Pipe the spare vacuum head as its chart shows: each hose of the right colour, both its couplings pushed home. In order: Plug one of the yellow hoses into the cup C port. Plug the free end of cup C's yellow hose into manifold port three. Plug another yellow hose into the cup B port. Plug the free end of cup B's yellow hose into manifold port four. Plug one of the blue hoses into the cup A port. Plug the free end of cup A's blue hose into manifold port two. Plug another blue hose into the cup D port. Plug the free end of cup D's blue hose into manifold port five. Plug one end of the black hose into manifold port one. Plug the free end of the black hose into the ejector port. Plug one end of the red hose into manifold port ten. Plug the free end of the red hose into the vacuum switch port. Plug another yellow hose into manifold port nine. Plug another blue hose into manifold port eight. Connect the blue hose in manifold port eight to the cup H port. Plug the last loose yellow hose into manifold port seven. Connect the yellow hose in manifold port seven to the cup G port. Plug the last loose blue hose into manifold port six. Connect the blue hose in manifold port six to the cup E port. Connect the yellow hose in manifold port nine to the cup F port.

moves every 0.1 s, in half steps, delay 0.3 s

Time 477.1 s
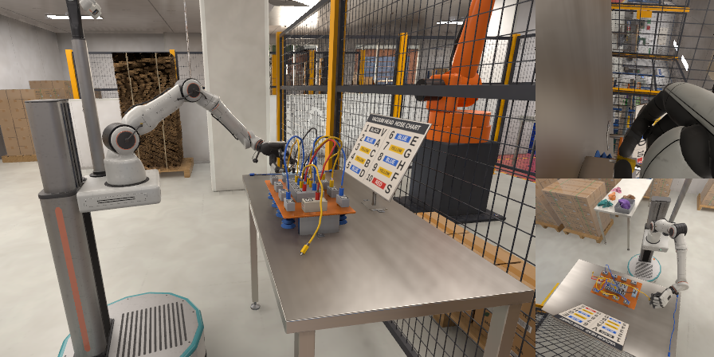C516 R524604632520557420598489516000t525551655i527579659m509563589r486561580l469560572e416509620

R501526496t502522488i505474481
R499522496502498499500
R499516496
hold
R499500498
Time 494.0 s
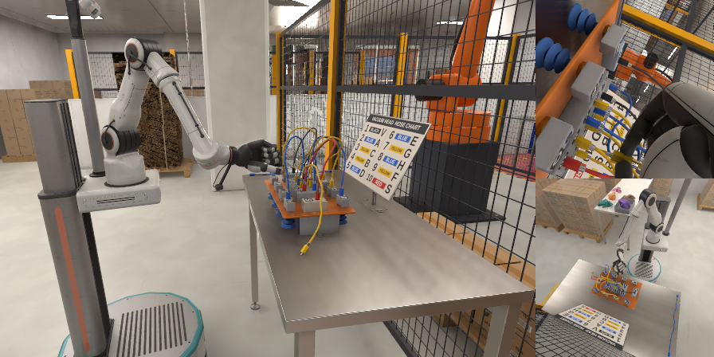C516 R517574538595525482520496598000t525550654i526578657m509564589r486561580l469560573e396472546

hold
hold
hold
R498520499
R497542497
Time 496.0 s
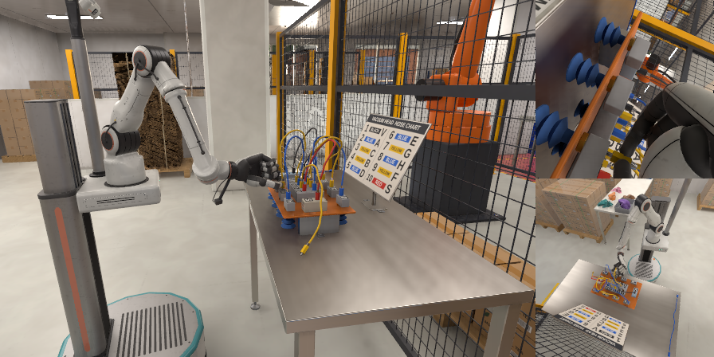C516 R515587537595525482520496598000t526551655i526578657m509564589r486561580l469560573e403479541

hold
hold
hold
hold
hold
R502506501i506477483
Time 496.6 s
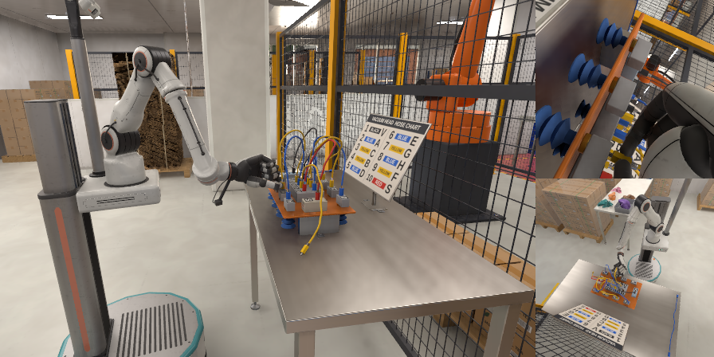C516 R515588537595524482519496598000t525551655i526578657m509564589r486561580l469560573e404479540

R500510500
R498512499
R502516499
R504520499
R502520501
R498520499t504522488i505477485
hold
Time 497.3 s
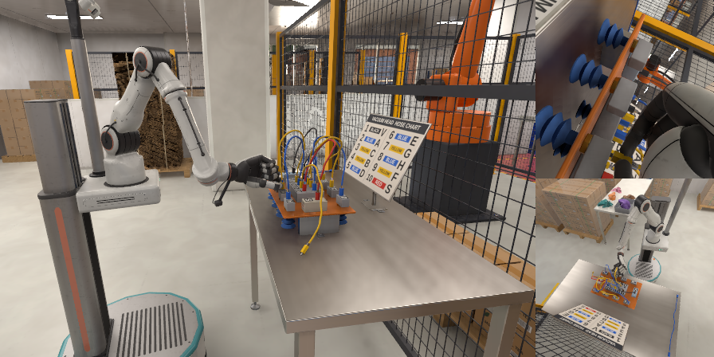C516 R516588537595524482519496598000t524551654i526578657m509564589r486561580l469560573e405480540

R500514500
hold
hold
hold
hold
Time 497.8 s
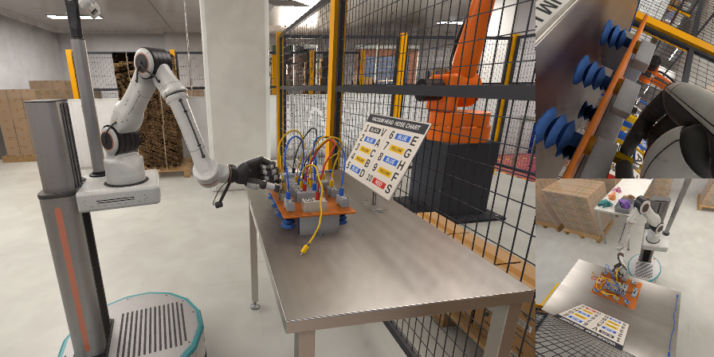C516 R516590537595524482519496598000t523552654i526579657m509564589r486561580l469560573e405480540

R500502500
R500492500
R500490500
hold
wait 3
R500500500
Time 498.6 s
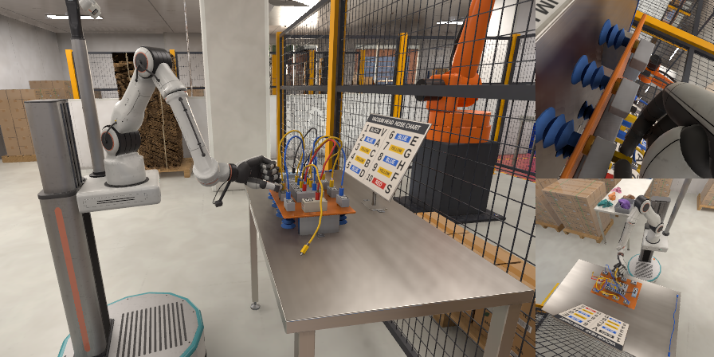C516 R516589537595525482520496598000t525551654i526578657m509564589r486561580l469560573e405480540

R502506501
R502510501
R502514501
hold
R500512500
hold
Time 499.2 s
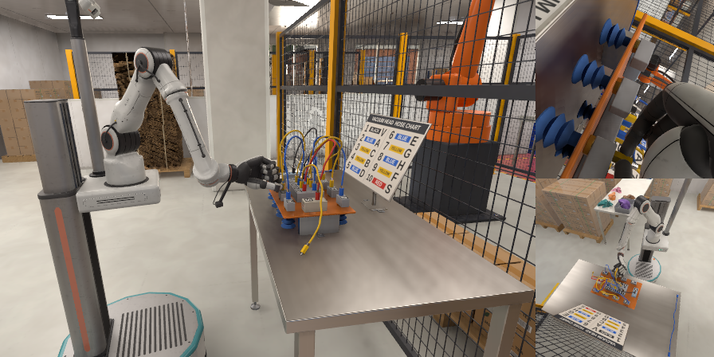C516 R516589537595524482519496598000t524551654i526578657m509564589r486561580l469560573e405480540

hold
hold
R500504500t501511495i502488493
R500498500t500499500i500499500
R500496500i500501500
Rt500498500i500502500
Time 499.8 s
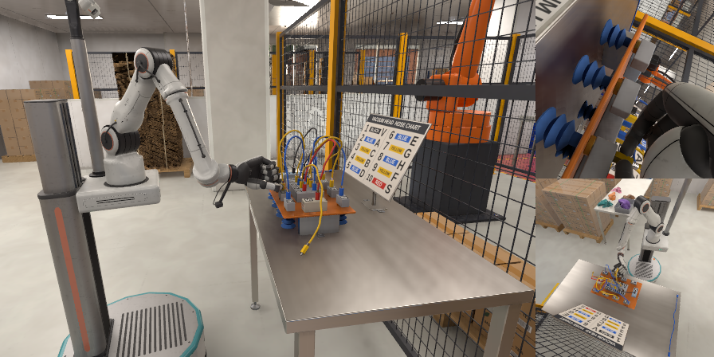C516 R516590537595524482519496598000t524551654i526578657m509564589r486561580l469560573e405480540

Rt500498500i500503500
R498498499t500497500i500503500
R487498502t500491500i499511499m500499506r500500504l501497503
R473496507t500489501i498516498m500499508r500499506l500498504
R462490508t500493500i498510499m500499508r500495507l501497508
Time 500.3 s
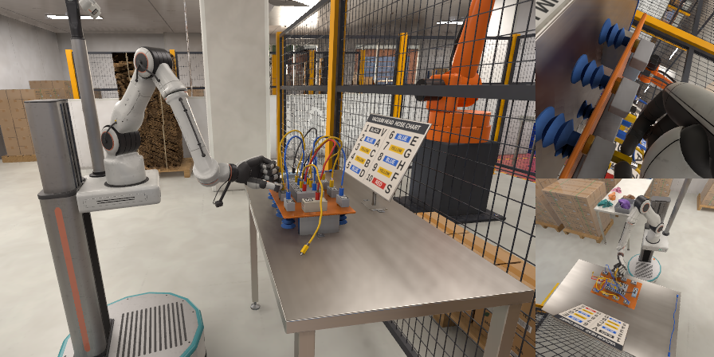C516 R516589537595524482520496598003t524548654i526582657m509564589r486561580l469560573e405480540

R459480511501496502500t500499500i499503500m499500509r500497508l501499505
R457470525508488515500t500501500i500498501m499499508r500501505
R456466543513480529500r500501505l501500502
R463468570514476539500i500499500m500500503l500500502
R470474597514474546500l500500502
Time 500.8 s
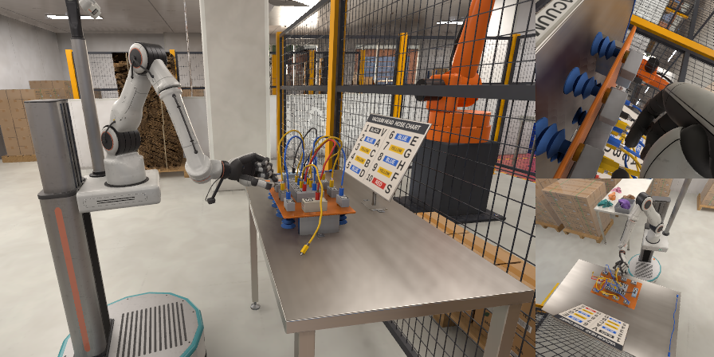C516 R506585541595529487516494599017t524540654i524594656m509562602r486557590l469556580e397474542

R480484613512474545500r500499501l500500502
R489492618509476542500
R494498619507478540500r500500501l501499502
R497498618506480537500
R496502620506482535500
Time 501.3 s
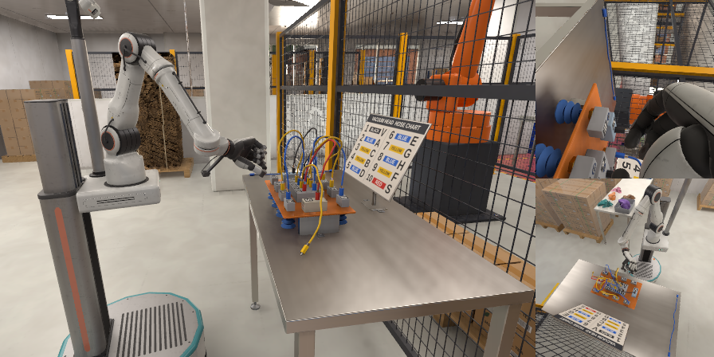C516 R498582568577563511497486599017t524540655i524594657m509562605r486557593l469556583e388467554

R496504622505484535500
R498504622503486532500
R498504620501486532500
R496508622501488532500
R495510624500490529500
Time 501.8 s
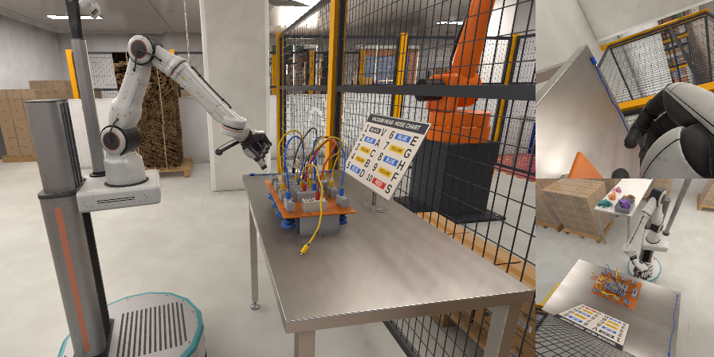C516 R496584601549584523488481597017t524540655i524594657m509562605r486557594l470555585e394468563

R494510621498490527500
R495510626498492529500
R493514623496494528500
R491516622496494528500
R490518622494496527500
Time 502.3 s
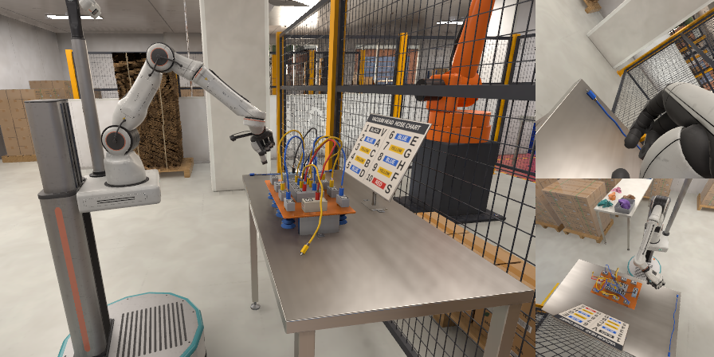C516 R494588634521595523485480597017t524540655i524594657m509562605r486557594l470555585e405475575

R488522619493498525500
R486528621490498526500
R482536618486500527500
R480548605484502527500
R478554583482502526500
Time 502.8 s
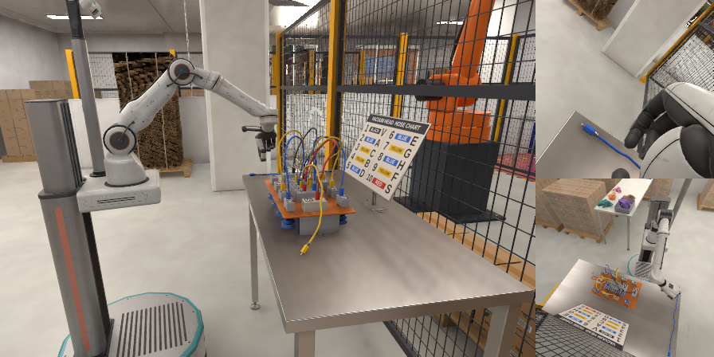C516 R490594666494599514486485598017t524540655i524594657m509562605r486557594l470555585e417489592

R482552555484502520500
R488544528488502513500
R492522506496502507500
R496506499
hold
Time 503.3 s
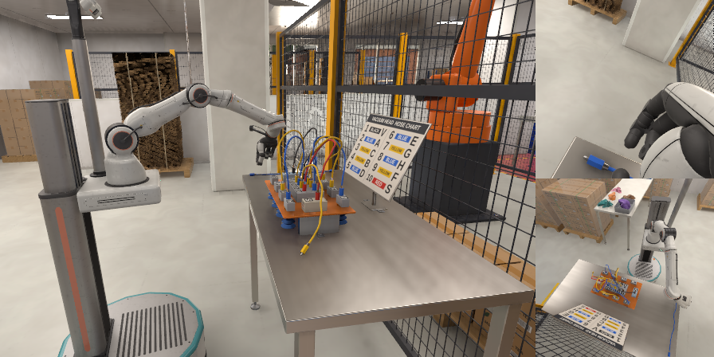C516 R484607685472596496488500599017t524540655i524594657m509562605r486557594l470555585e426511607

hold
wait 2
R501496496
hold
R499498496
hold
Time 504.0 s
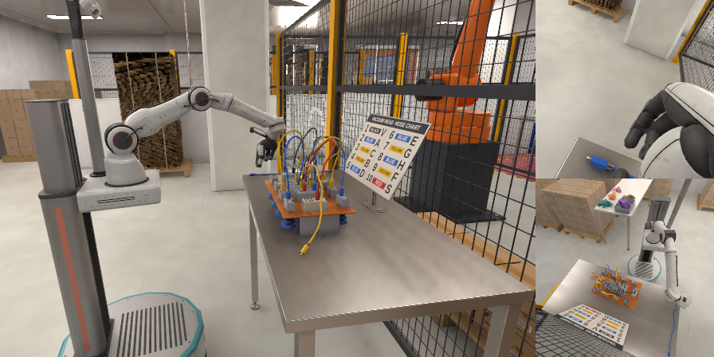C516 R483608685471596497489500599017t524540655i524594657m509562605r486557594l470555585e426512607

hold
hold
R490512499500498500500
R483528501500496500500
R478540504500496500500
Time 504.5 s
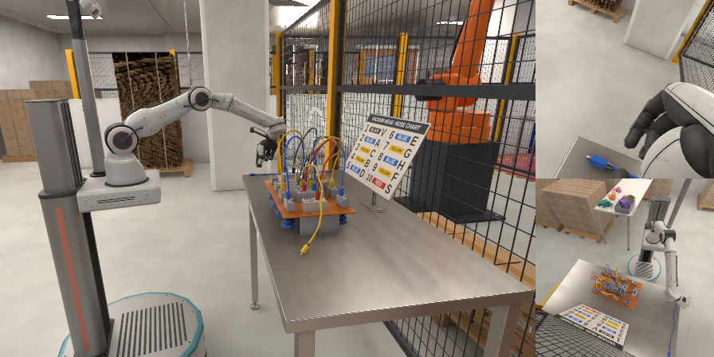C516 R484608685471596497489500599017t524540655i524594657m509562605r486557594l470555585e426512607

R479542502
R479540500500498500500
R484534499
R488526499
R490518497
